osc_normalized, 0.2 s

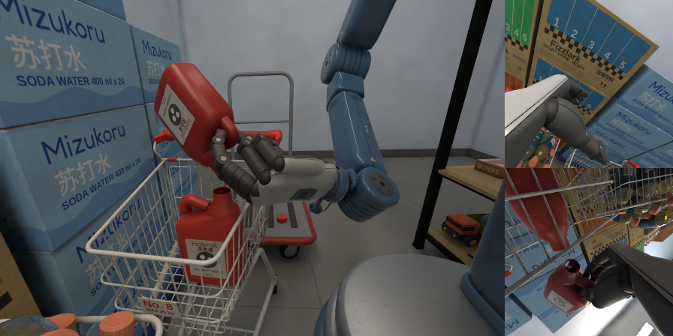R 489 -59 711, 69 -43 58, 61 78 -15, 14, tips 21 50 176, 33 88 177, 8 83 177, -14 61 79, -31 60 72. L 594 203 1005, 41 -80 -44, -88 -48 5, 136, tips 21 15 175, 30 -148 177, 6 -149 178, -18 -150 173, -40 -147 146. Camera 418 355 810, 7 -93 -35, -100 -6 -3

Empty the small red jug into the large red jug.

[-0.021, 0.014, -0.009, -0.051, -0.080, -0.014, 1.00, 0.000, 0.000, 0.000, 0.000, 0.000, 0.000, 0.000, 0.000, 0.000, 0.000, 0.000, 0.000, 0.000, 0.000, 0.000, 0.000, 0.000, 0.000, 0.000, 0.000, 0.000, -1.00, 0.000, 0.000, 0.000, 0.000, 0.000, 0.000, 0.000, 0.000, 0.000, 0.000, 0.000, 0.000, 0.000, 0.000, 0.000]
